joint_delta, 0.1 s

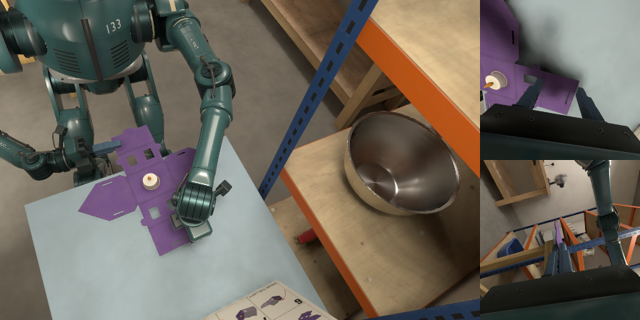R joints -2 34 -29 122 -61 48 -171, 296 -2 5, 2 99 11, 2 -11 99, 1. L joints 100 6 -106 38 -69 98 -53, 591 115 51, -16 2 -99, 98 11 -16, 66. Torso joints 232. Base. Camera 845 12 824, -42 32 -85, 36 92 16

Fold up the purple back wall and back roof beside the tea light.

R500500499500500500500499 L474494503470499482475500 B500500500
